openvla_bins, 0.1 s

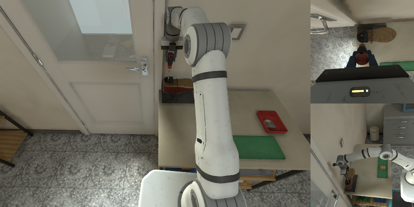R 86 -251 822, 0 61 79, 100 -1 0, 31. Base. Head 5 50. Camera 820, 0 -64 -77

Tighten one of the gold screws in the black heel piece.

127 128 128 128 156 164 51 128 128 128 128 128
